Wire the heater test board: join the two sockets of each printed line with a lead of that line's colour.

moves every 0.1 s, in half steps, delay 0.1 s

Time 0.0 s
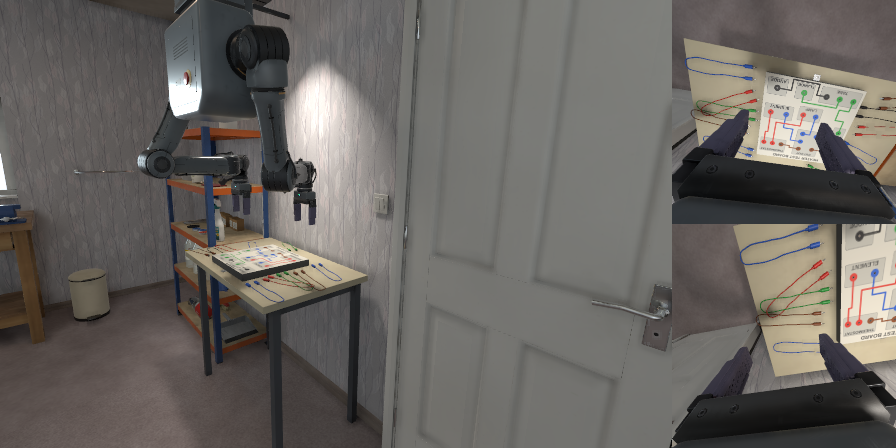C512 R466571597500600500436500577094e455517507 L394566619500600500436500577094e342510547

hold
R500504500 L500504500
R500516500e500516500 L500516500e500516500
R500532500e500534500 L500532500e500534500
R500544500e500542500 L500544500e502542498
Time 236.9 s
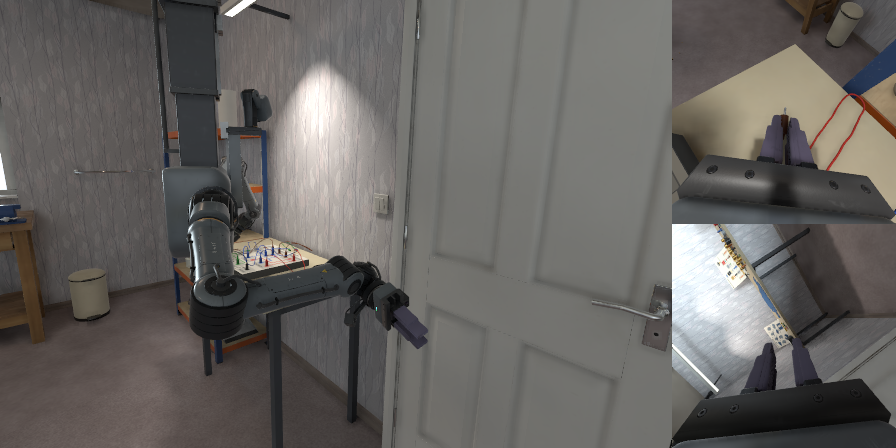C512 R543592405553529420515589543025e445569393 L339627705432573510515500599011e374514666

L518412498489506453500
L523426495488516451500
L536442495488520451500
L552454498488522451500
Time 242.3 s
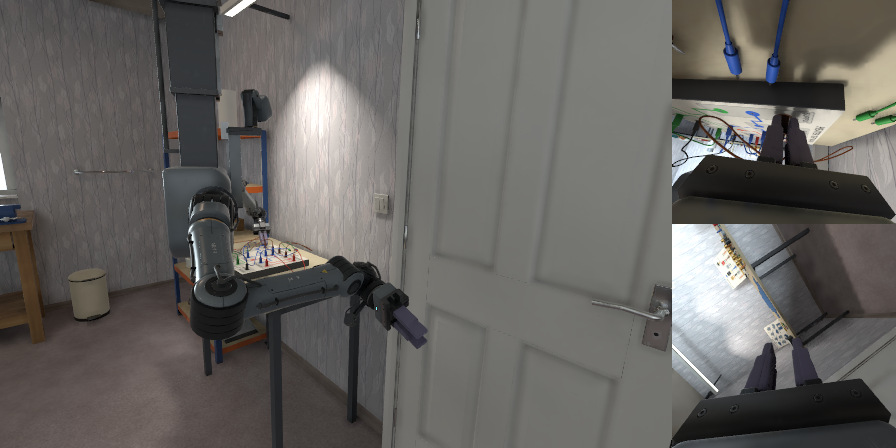C512 R543592405553529420515589543025e445569393 L401627709530570435591500542011e373539670

hold
L501508497
L502500499
L502498499
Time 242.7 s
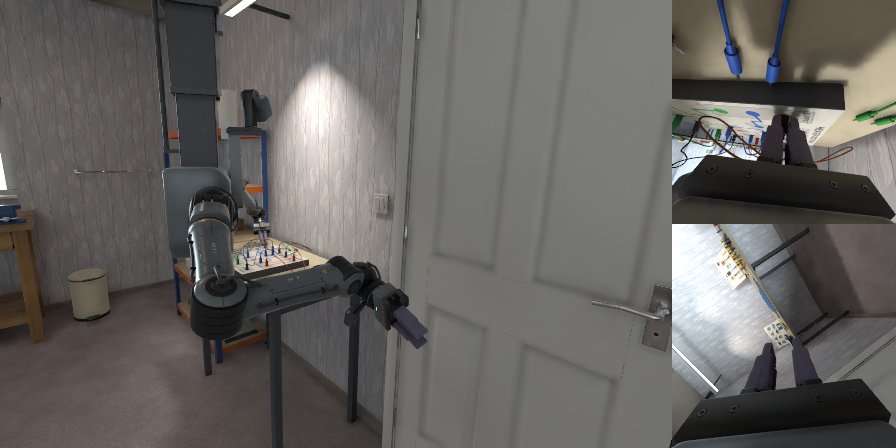C512 R543592405553529420515589543025e445569393 L401627709530570436591500542011e373538670

hold
hold
hold
L502498499500500500515
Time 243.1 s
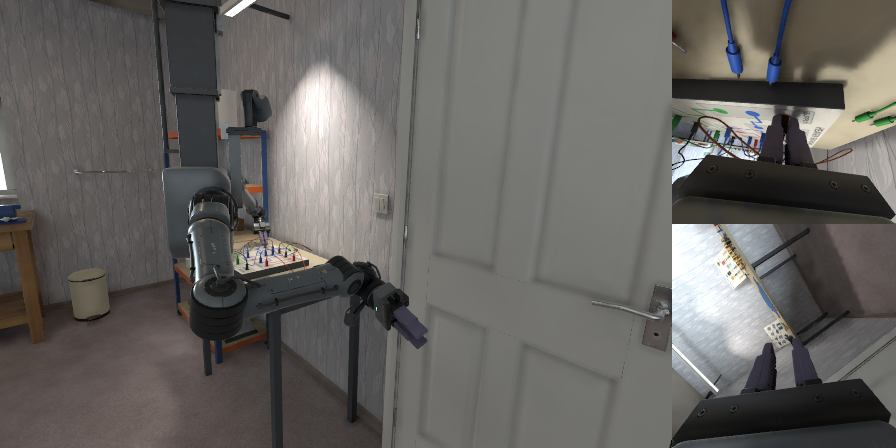C512 R543592405553529420515589543025e445569393 L401627709529572437591500542011e373536670

hold
hold
L502498499497500499500
hold
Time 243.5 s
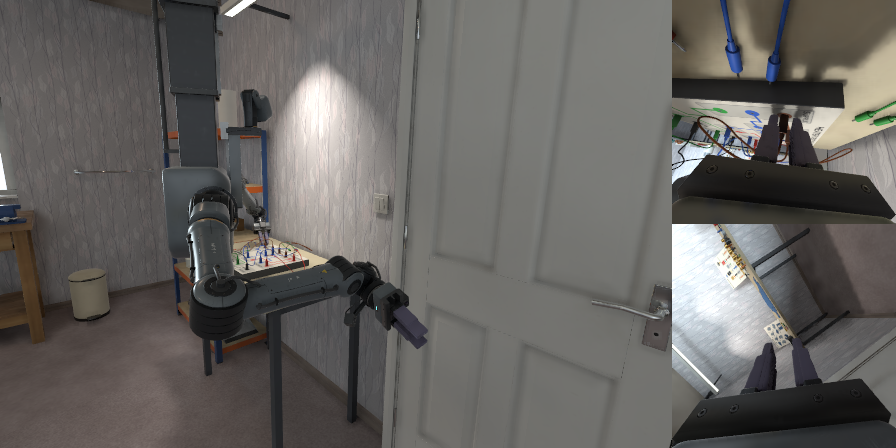C512 R543592405553529420515589543025e445569393 L401626709529572437591500542025e373536670

hold
R503496497 L497496503
R519474488501498502500 L492468515
R536448476504494505500 L490436526
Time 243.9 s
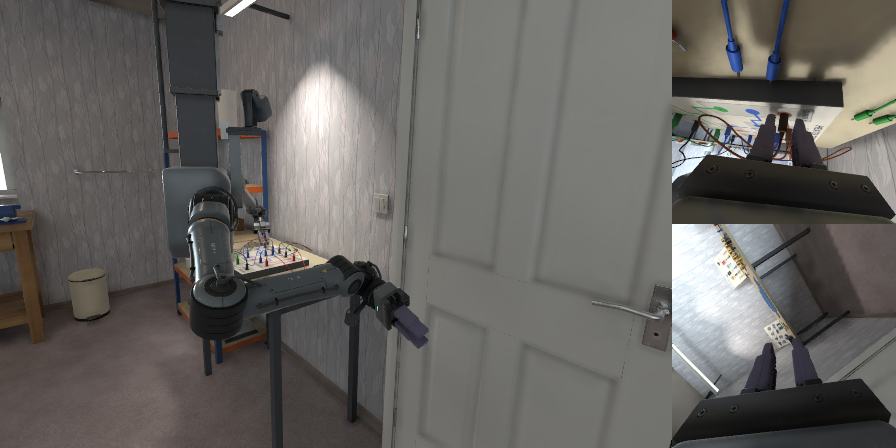C512 R544591404553529420515589543025e445569393 L401625710529571436591501542026e373536670

R545430464504492505500 L493414530500494506500
R544420454501492504500 L499406523499488515500
R537414446500492500500 L513420513496480527500
R529414440497494499500 L524444503495472535500
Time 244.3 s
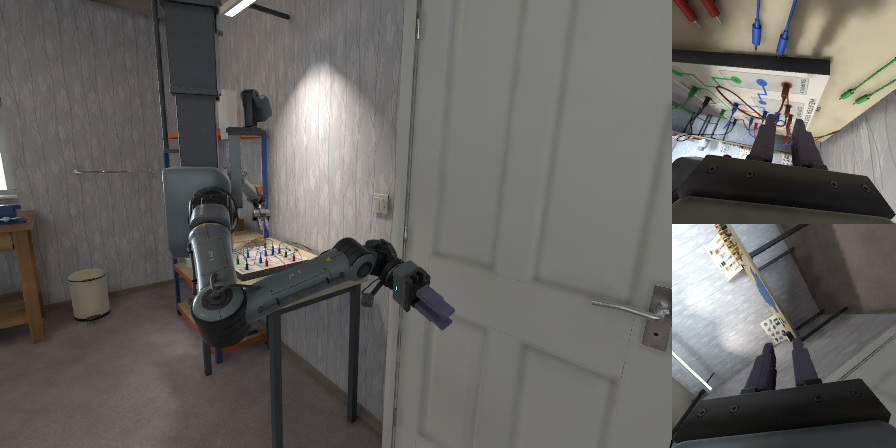C512 R552577397556533424510589545025e446574395 L400609715529573438588505547026e373528669

R518414433496494499500 L525466498496468539500
R509416430493494498500 L523480499498466539500
R499422425491496499500 L521488500500466538500
R489424421491498497500 L519492500500466538500
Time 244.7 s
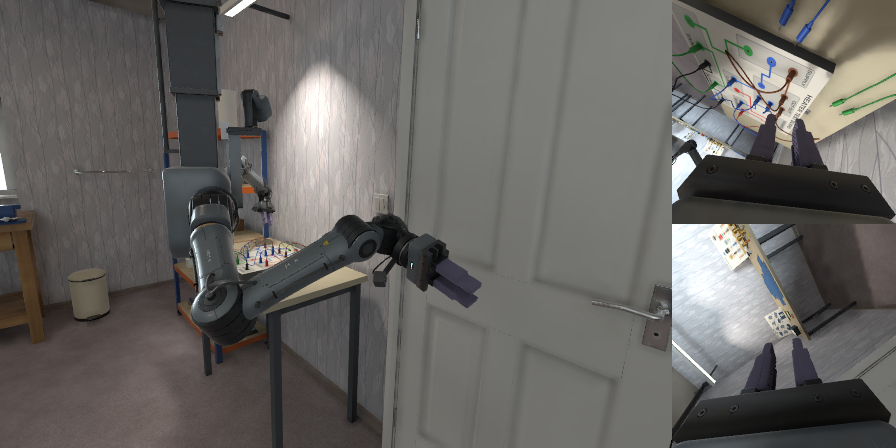C512 R557556380560529426508590542025e446573395 L405599716521579442566532568026e379517667

R480428418489500497500 L517494501502466537500
R472434414489502497500 L515492501503466537500
R465440412489506497500 L513490502505466536500
R458446415487508500500 L511490501507464535500
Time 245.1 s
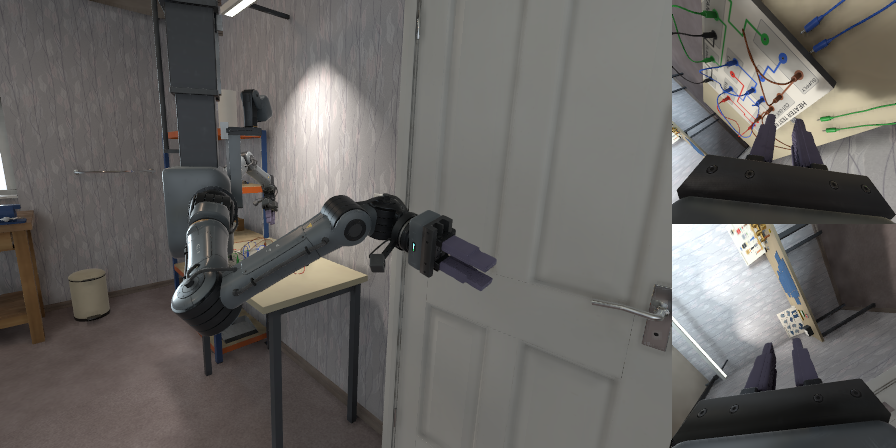C512 R552540361560522423510593535025e441566390 L409597716512585448534545582026e386512666

R457456424489508499500 L507488502507464535500
R460468433491506499500 L504486501509464533500
R475484462494504500500 L504486501510464532500
R490494489 L503484501510464532500
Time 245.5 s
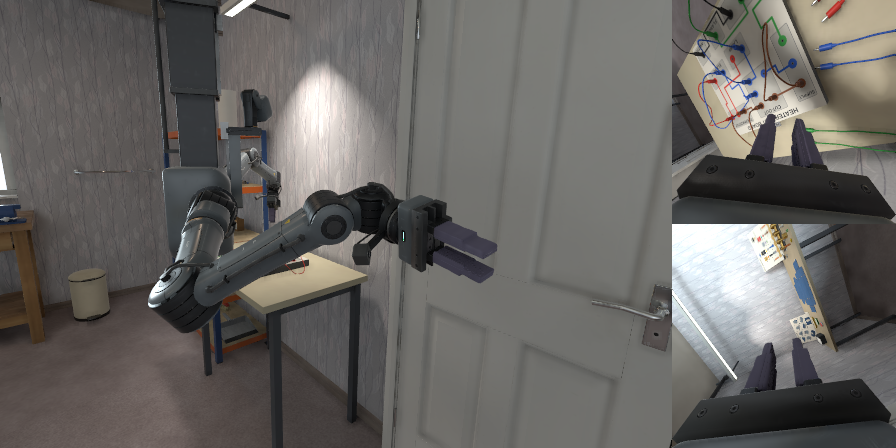C512 R543532345556516419512596527025e433562387 L410594716503590456497544590026e392507663

L501484502512462532500
L499484503514462531500
L497490503516462531500
L496498501516462529500
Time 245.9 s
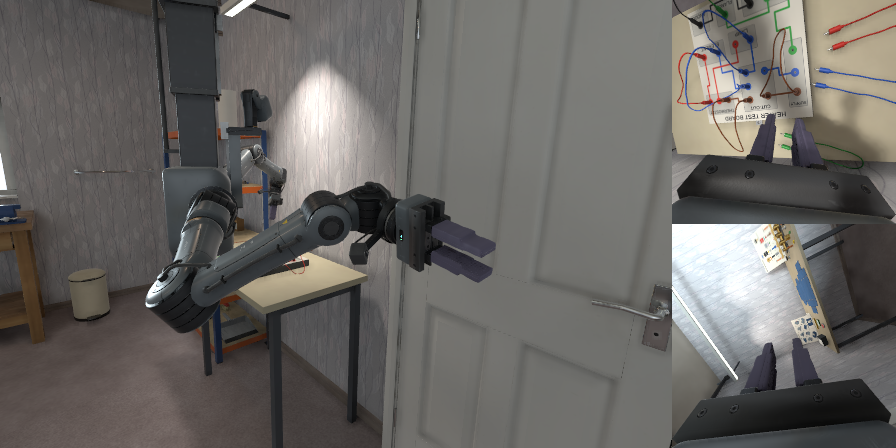C512 R542531345556516418512596526025e432562387 L410591717492593465461530587026e398503660

L494506502517464528500
L492514502519464527500
L492520501521462527500
L490522501523462524500
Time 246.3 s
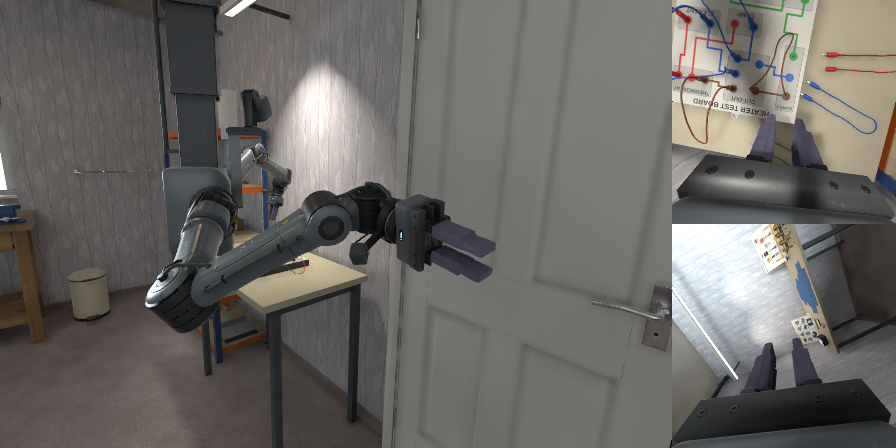C512 R543531345556516418512596526025e432562387 L409593717480595474433506574026e401502659

L490514501522466522500
L490506501519472519500
L494502500511484509500
L497500499503494503500
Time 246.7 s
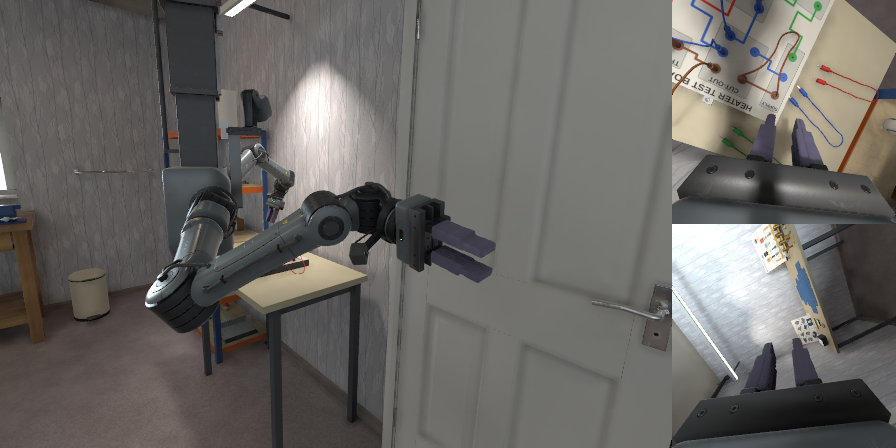C512 R543531345556516418512596526025e432562387 L407596717471594483418484555026e401502660

L500500500
hold
B501500501
B507503510
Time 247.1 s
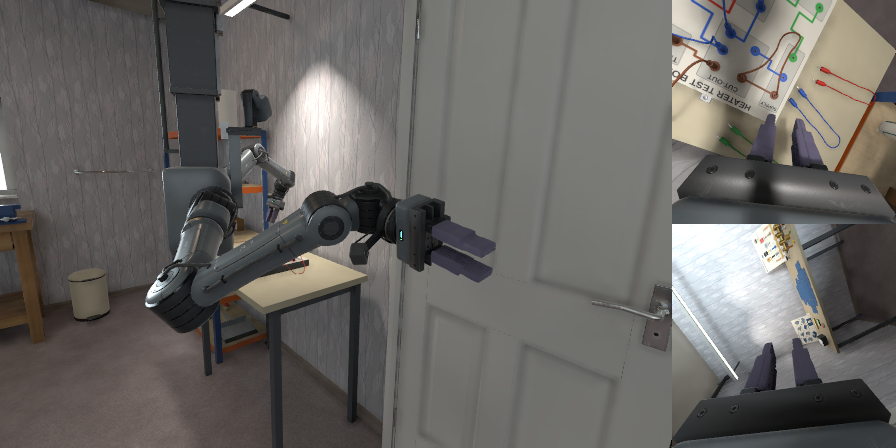C512 R543531345556516418512596526025e432562387 L407596717470594483417483554026e401502660

B520508525
B534514541
B544518554
B550521562
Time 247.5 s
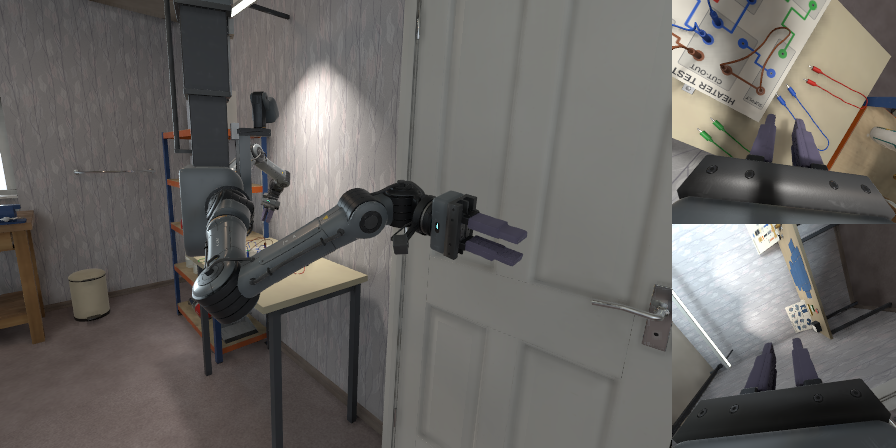C512 R561531361562516423509596527025e448563396 L399596723471594481414483548026e398502666

B551522563
B547521559
B540517550
B529512537
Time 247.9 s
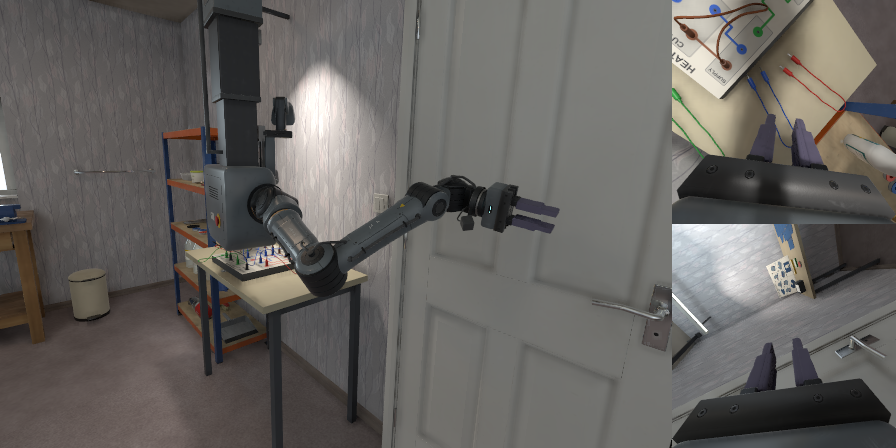C512 R612531420576516437504596529025e490562425 L378596740476594476406484529026e389502680

B515506520
hold
hold
hold
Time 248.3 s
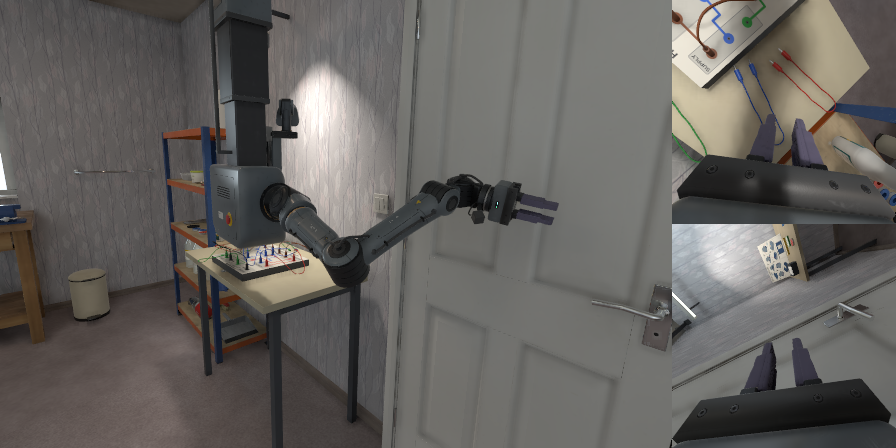C512 R622532435579516441502596529025e504562439 L371596742478594474404484524026e384502686

hold
hold
hold
hold
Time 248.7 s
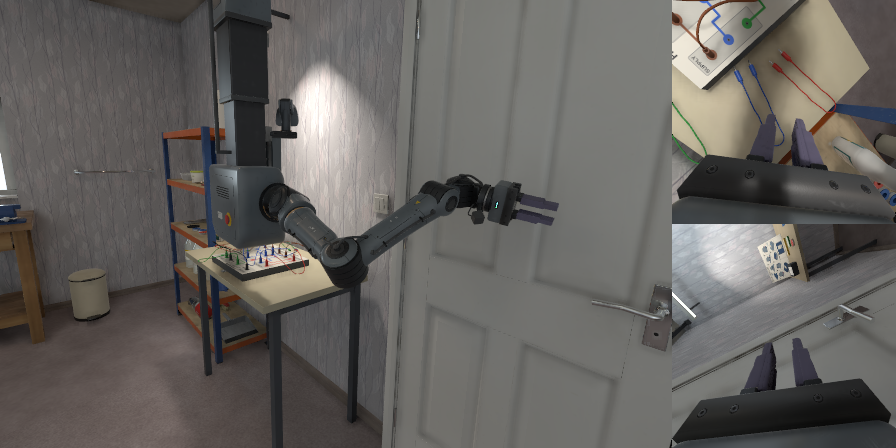C512 R622531435579516441502596529025e503562438 L371596742478594474404484524026e384502685

hold
hold
L481504472494484504500
L459508443486466508500
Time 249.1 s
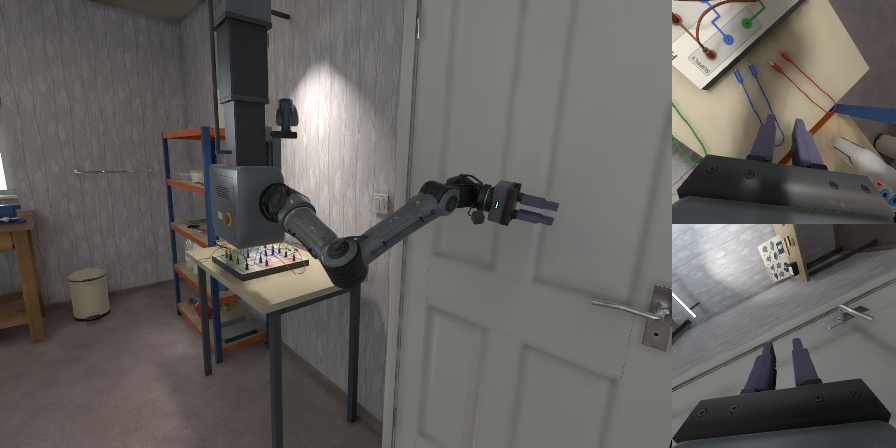C512 R622531435579516441502596529025e503562438 L371596741478594473404483522026e384502685

L450502427482456512500
L450490421480454514500e492496498
L456482419478454513500e502488494
L460478419480454516500e504486496
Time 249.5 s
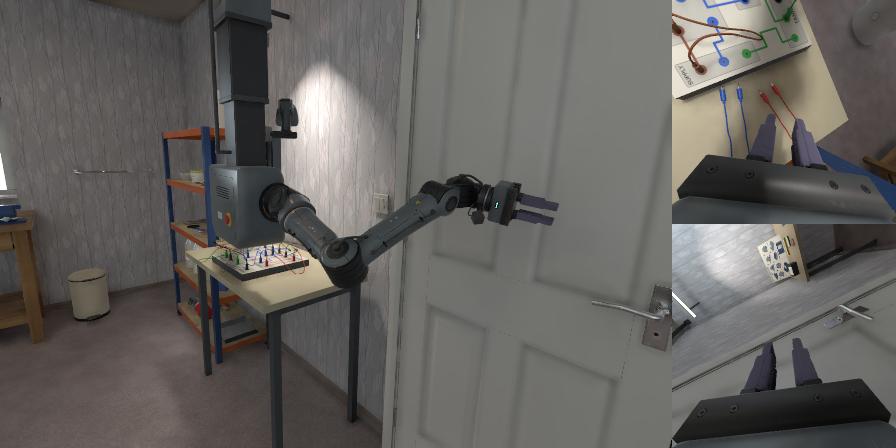C512 R622532435579516441502596529025e503562438 L360595724482587453403476493026e380503685

L464478419480454518500e502490496
L470482419478454517500e504494498
L476490421478456517500e504502504
L480500423478456517500e498508506
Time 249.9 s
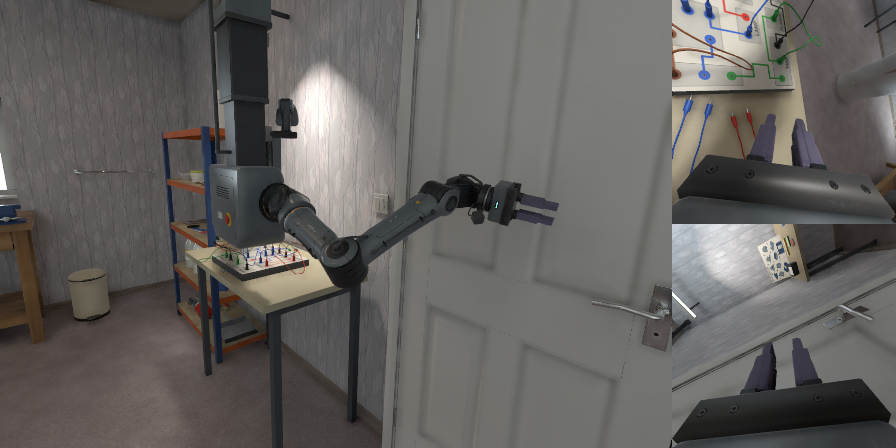C512 R622531435579516441502596529025e503562438 L353591709490577437413462468026e380500684

L490512426476456517500e492520508
L503524438478458515500
L532534485492478500500
L559542531506500484500
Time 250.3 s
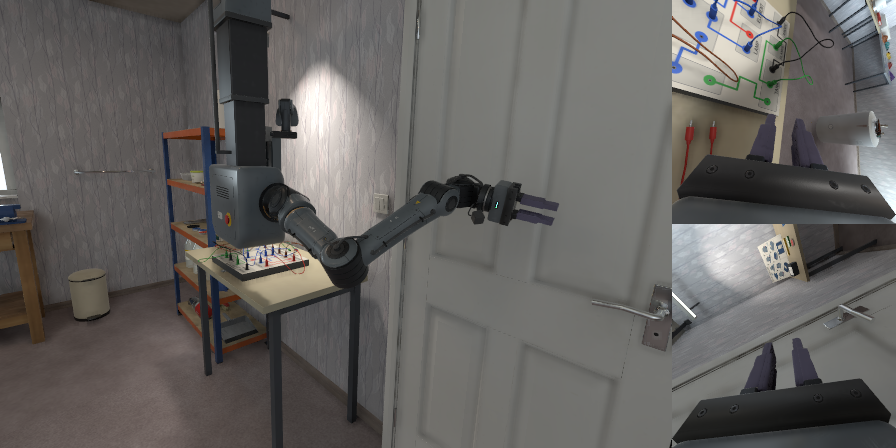C512 R622531435579516441502596529025e503562438 L352595692506564423434445449026e377504685

L570544564519516474500
L568544578525526473500
L564548580529530473500
L562556578529528473500
